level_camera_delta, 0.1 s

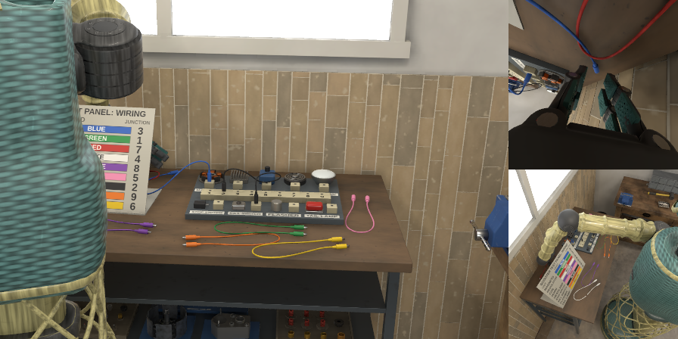R -289 714 2017, 75 64 14, -19 0 98, 32. Base. Camera 775, 1 35 94, 100 -2 0

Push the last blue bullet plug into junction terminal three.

R498499501499498502500 B500500500
